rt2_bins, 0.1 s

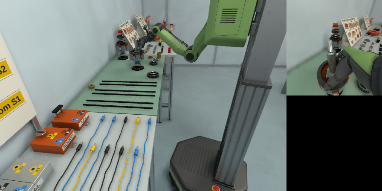R 636 -207 949, 42 39 -82, 68 -74 0, 62, tips 16 -6 125, 15 98 126, 7 44 69, -10 40 62. Base. Camera 15 907 1303, 40 -76 -51, -89 -44 -4

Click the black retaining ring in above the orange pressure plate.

0 128 128 128 128 128 128 70 128 128 128 128 129 127 128 128 128 128 128 128 128 128 128
